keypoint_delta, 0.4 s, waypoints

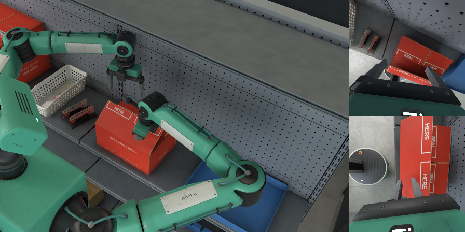R -37 998 893, -19 95 26, 37 -18 91, 26. L -104 945 1066, 0 100 0, 95 0 -32, 110. Base. Camera 1182, 6 71 70, 100 -9 0

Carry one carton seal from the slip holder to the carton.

R383498476592501530553487523 L428494516511500524490500475 B500500500
